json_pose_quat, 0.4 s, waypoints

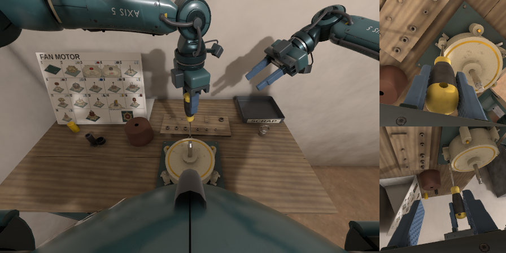R 507 -205 255, -20 72 -66, -97 -26 1, 52. L 429 -2 221, 0 0 -100, -91 -42 0, 32. Base. Head 0 49. Camera 107 0 491, 66 0 -75, 0 -100 0
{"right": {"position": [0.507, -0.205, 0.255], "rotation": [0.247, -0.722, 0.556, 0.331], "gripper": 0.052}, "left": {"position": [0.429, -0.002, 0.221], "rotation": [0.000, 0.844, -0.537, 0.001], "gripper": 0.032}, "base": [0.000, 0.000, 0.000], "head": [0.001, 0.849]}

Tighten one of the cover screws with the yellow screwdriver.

{"right": {"position": [0.507, -0.205, 0.254], "rotation": [0.250, -0.722, 0.557, 0.327]}, "left": {"position": [0.427, 0.002, 0.215], "rotation": [-0.001, 0.483, -0.876, -0.010], "gripper": 0.000}, "head": [0.008, 0.845]}
